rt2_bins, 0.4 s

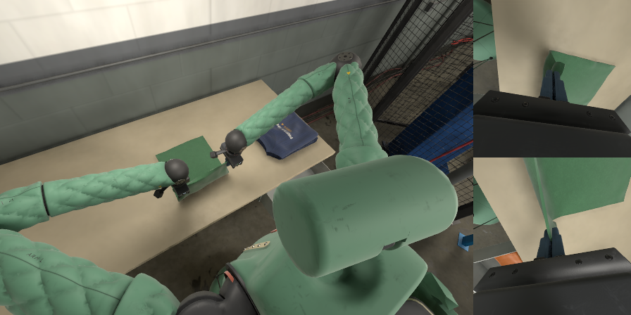R 553 -128 979, 19 0 -98, 98 2 19, 3. L 548 123 969, 18 0 -98, 98 2 18, 2. Base. Camera 110 204 1828, 43 -37 -82, -54 -83 9

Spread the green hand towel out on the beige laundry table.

0 119 128 118 129 129 128 255 119 128 118 129 129 128 255 128 128 128
